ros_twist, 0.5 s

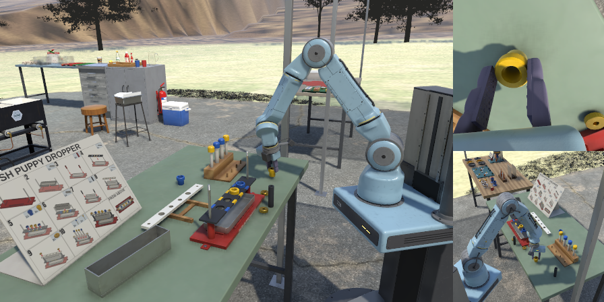R 367 -253 50, -24 -11 -97, -43 91 0, 33. Camera 798 1012 596, -17 -93 -33, -98 19 -2

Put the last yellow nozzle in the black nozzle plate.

twist: {linear: {x: 0.048, y: 0.125, z: 0.121}, angular: {x: 0.01, y: 0.00, z: 0.35}}
gripper: {position: 0.023}
